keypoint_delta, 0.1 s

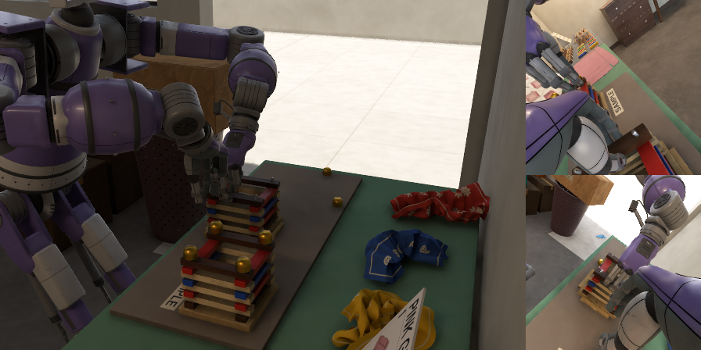R -109 447 953, 0 100 0, 34 0 94, 31, tips 15 24 124, 24 70 125, 7 70 125, -10 40 66. L -73 509 1087, 2 100 -1, 36 0 93, 16, tips 15 -30 124, 23 -61 125, 6 -61 125, -10 -44 55. Base. Camera 634, 0 39 92, 100 -1 0

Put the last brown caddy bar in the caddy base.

R504500509499500495500500504t500498500i500502500m500502500r500500500 L501498501501501503498501495t500501500i500498500m500498500r500500500 B500500500
